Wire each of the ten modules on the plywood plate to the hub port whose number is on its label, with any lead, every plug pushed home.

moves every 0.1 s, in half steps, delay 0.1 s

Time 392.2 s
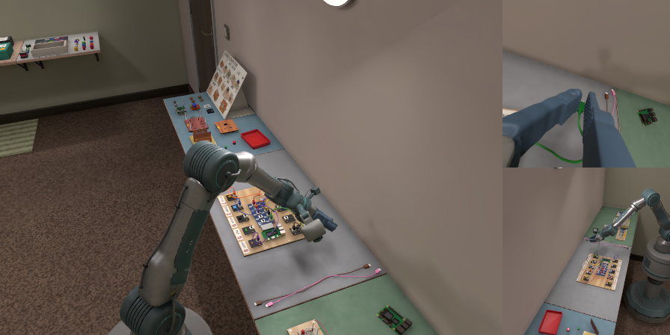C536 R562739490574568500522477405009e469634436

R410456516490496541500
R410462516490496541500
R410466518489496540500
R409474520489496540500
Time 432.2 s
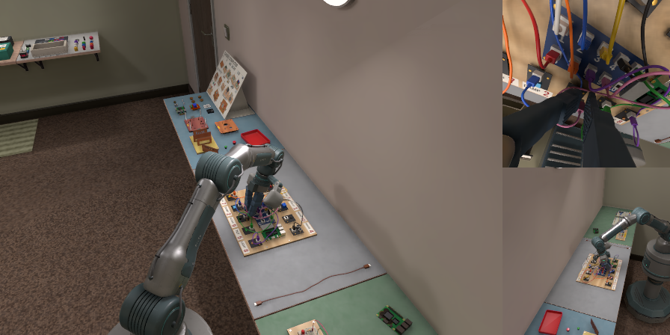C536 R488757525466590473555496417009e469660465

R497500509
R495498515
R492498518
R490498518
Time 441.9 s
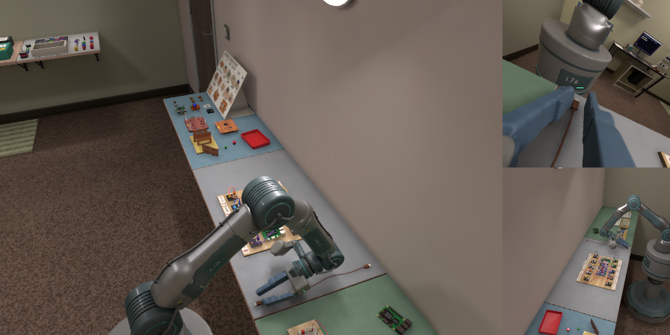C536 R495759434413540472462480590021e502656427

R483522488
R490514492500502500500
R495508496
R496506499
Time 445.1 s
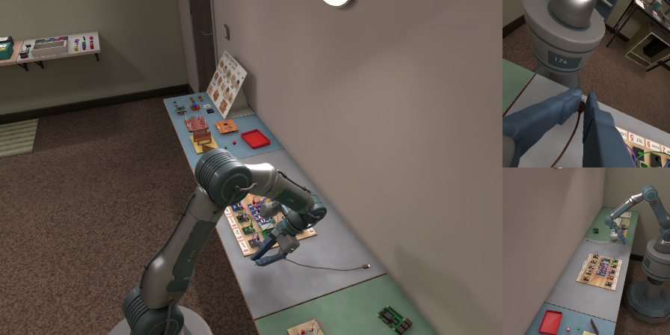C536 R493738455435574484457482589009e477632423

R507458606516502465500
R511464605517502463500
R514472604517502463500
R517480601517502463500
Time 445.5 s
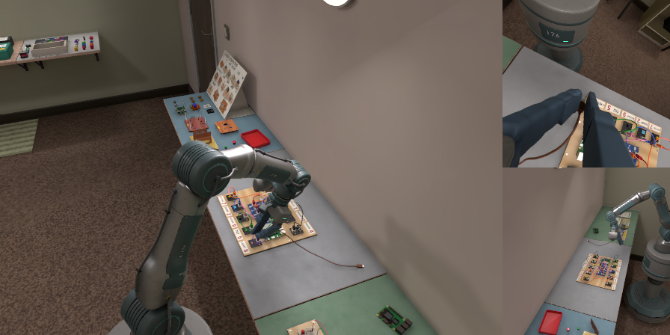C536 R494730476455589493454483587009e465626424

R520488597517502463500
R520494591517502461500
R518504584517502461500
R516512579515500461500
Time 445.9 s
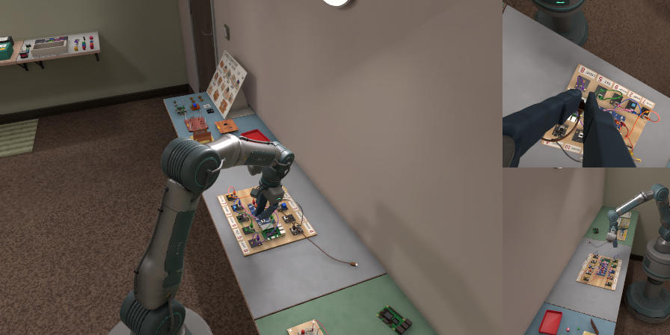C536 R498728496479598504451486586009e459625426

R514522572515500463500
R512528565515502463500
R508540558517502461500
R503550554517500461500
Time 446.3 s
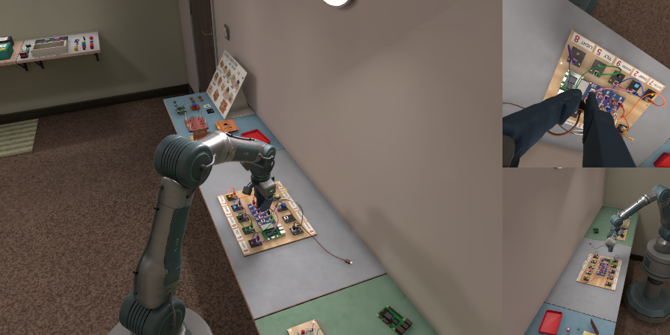C536 R500733510504599513449491585009e454625430

R498562544514500465500
R497570535513500468500
R494568523510500476500
R494560513508500484500
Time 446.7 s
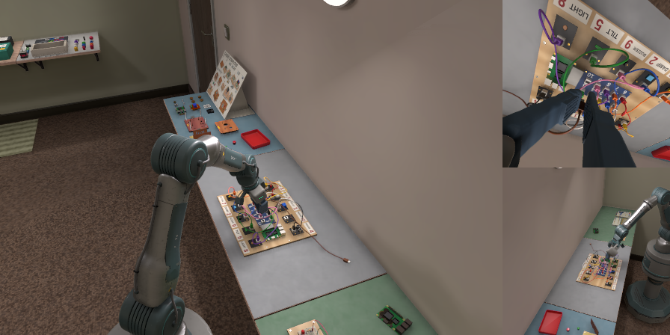C536 R500745520526594522447495585009e451627435

R494542504505500491500
R496528501504500495500
hold
R499504497
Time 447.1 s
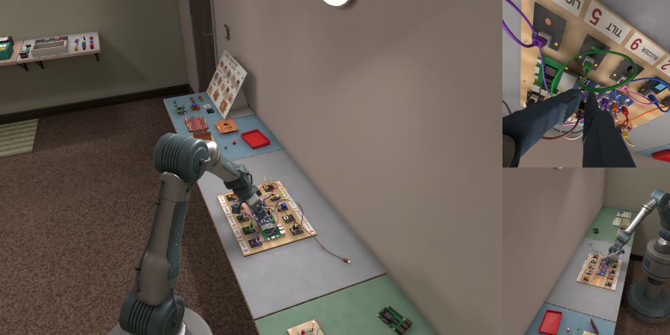C536 R499753521532591525447495585009e450630440

hold
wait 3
R501496496
R504496495
R504496493
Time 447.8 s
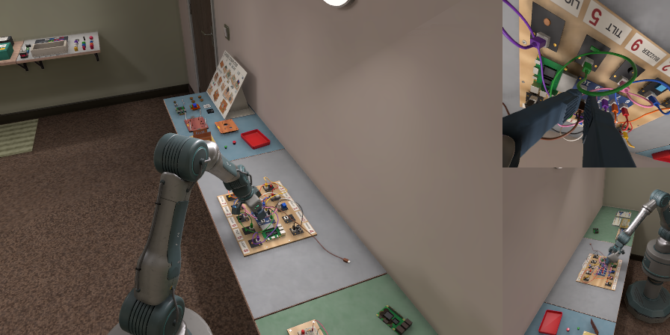C536 R499754521532591525447495585009e451630441

hold
hold
hold
hold
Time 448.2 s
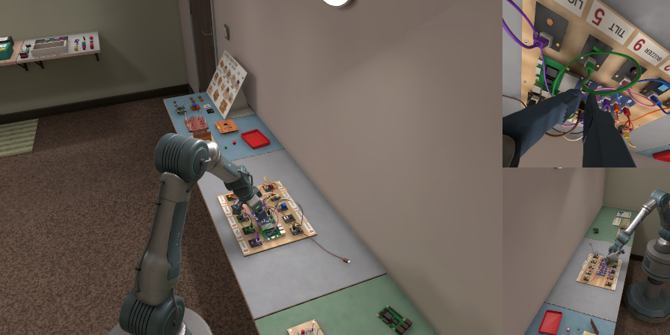C536 R500753521532591525447495585009e451630441

R490500492503500497500
R480504485504500493500
R479508482
R487510487
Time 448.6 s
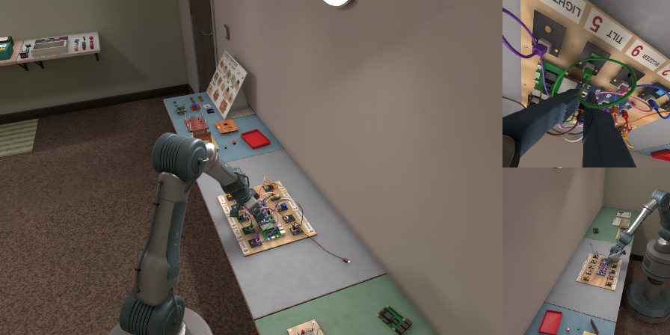C536 R497754519535590527447495584009e449629440

R496514492
R499516496
R502512501
R507506504
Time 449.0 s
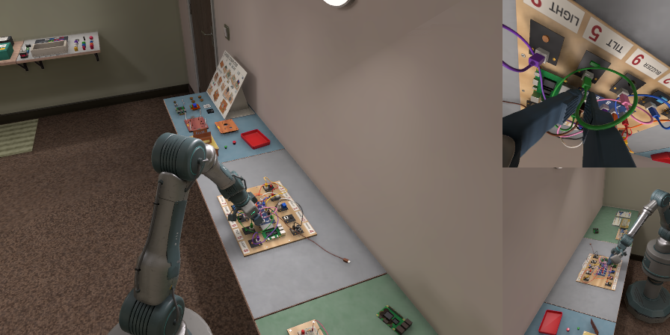C536 R496757518535590527447495584009e449629441

R510500508
R511498510
R511496510
R508496507
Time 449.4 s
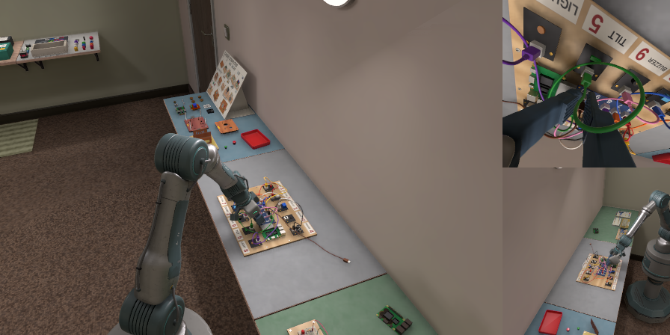C536 R498758520535590527447495584009e450631443

hold
R499498496
R497498495
R497498495
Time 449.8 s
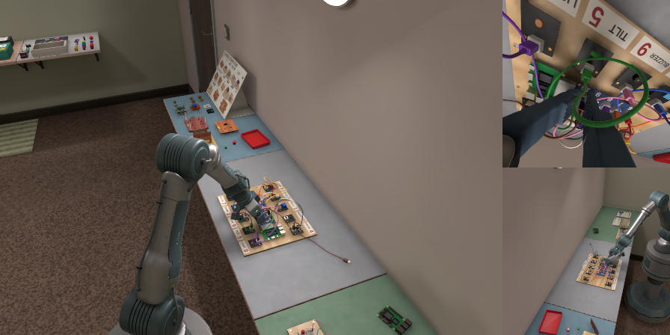C536 R499758521535590527447495584009e451631443

hold
hold
R499500497
R499504497
R499504496
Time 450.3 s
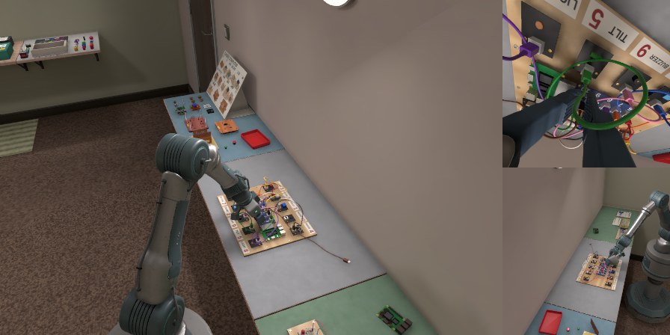C536 R499758521535590527447495584009e451631443

R499502496
R501502498
R502504501500500500495
R502508501
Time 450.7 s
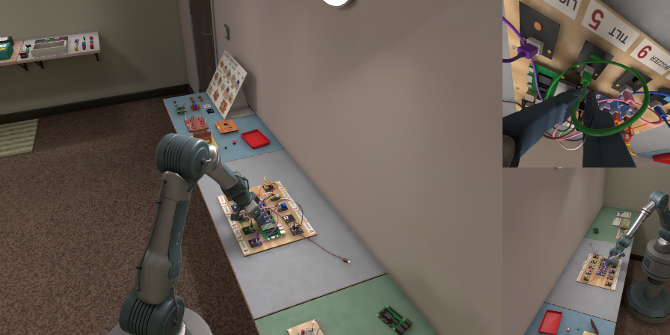C536 R498759521535590527447495584009e451632443

R503512499
R503516497506500502500
R503520497507500504500
R502520494507500504500
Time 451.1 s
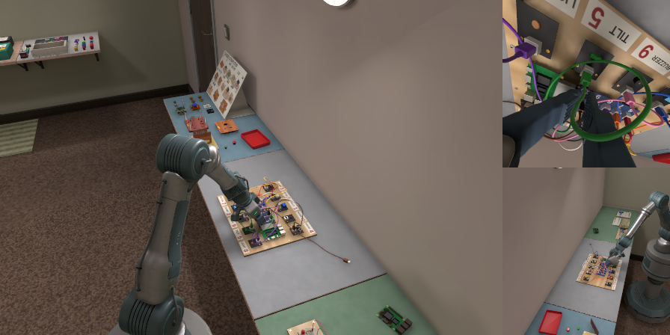C536 R499760521535589529447494584008e451632444

R502518494
hold
hold
R499510496
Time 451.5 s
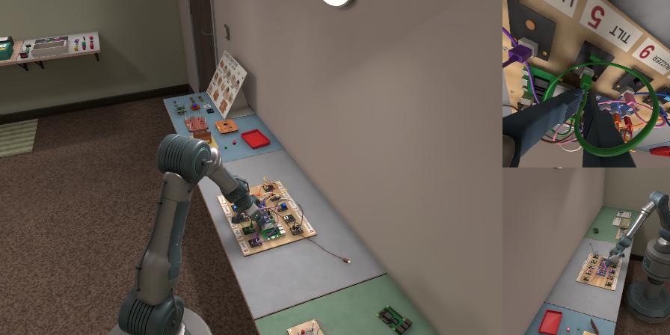C536 R499760521534588532446490584008e452632444

R498502499497500503510
R498498499497500501508
hold
hold
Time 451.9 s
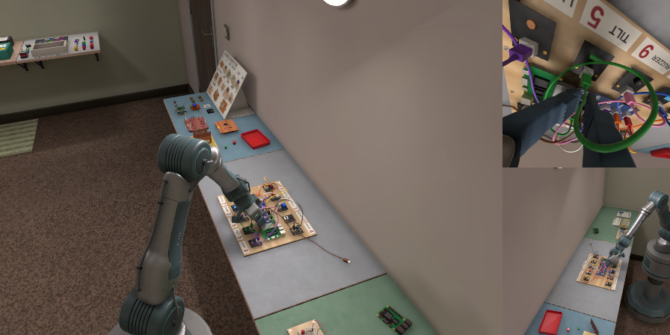C536 R499760521533589531446491584014e452632443

R501502496
R497494497
R493484496
R487464494
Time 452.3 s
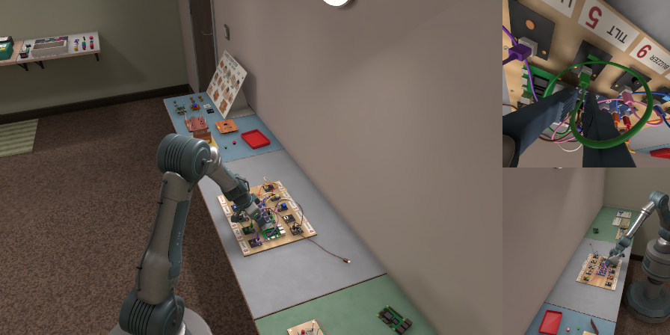C536 R498760521534589531446491584016e451632443

R482448490500500500505
R485432489493494502500
R492422487485488501500
R501416485476480502500
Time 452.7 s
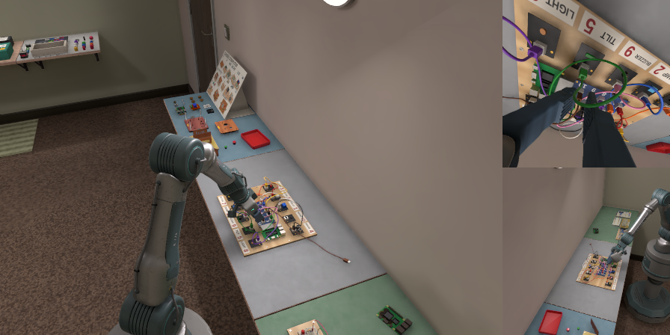C536 R495751520533589530446492584017e448627437

R507418479472476503500
R516428478471474505500
R523440474471474505500
R528452474469474504500
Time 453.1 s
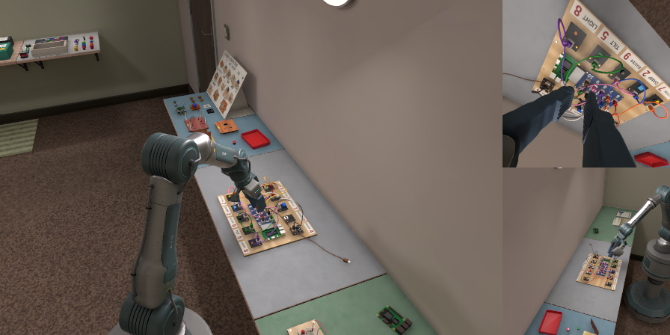C536 R497736517528594518433505574021e446624431

R530460472470474502500
R535468472470474502500
R537474470470474502500
R539478471470474502500
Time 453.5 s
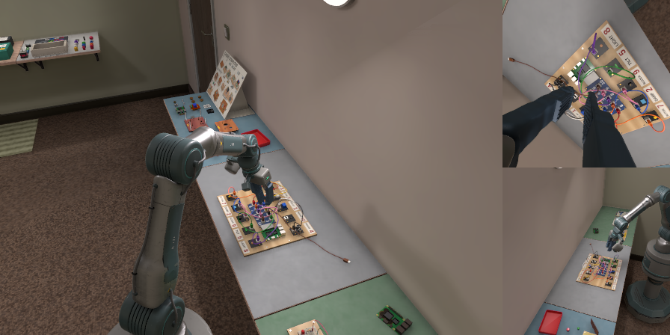C536 R503727512524597503421517559021e449625432

R540482469470474502500
R542486470470474502500
R544490470470474502500
R546494471470474502500
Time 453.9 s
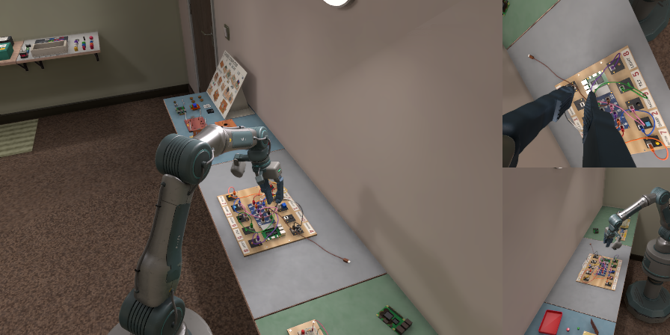C536 R511724506523597487411526538021e454628436

R546496469470474502500
R546498469470474501500
R548500470470474501500
R549504468470474502500
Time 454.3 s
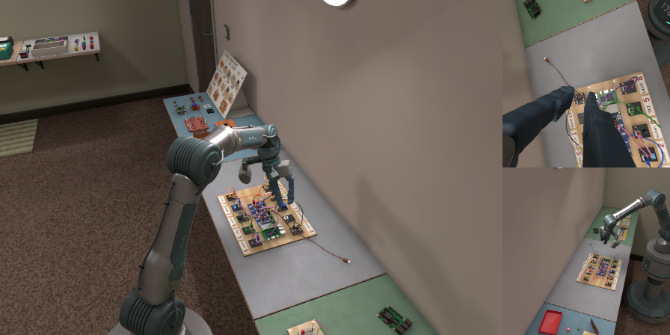C536 R520724501525593472406530516021e459633441

R551506469470474502500
R551508469470474502500
R551510469470474501500
R551512469470474502500
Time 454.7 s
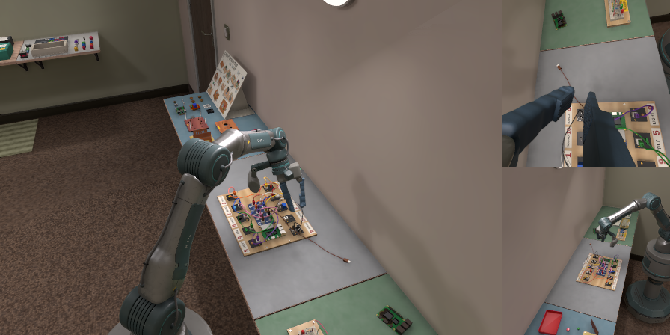C536 R530725495529586458405529492021e464638446

R552514471470474502500
R552518471470474502500
R552520471470474501500
R553522469470474501500
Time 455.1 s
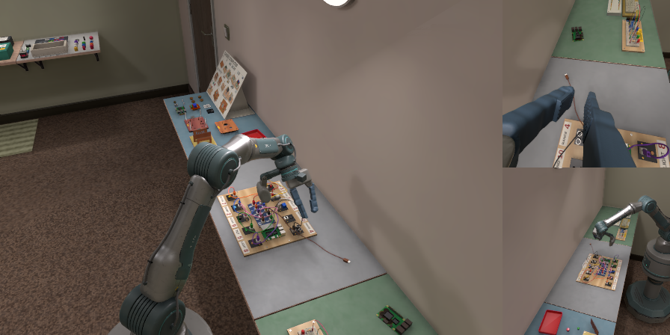C536 R541728490536577447408523469021e468644450

R553526469470474502500
R553530469470474502500
R553532469470474502500
R553534469472472501500
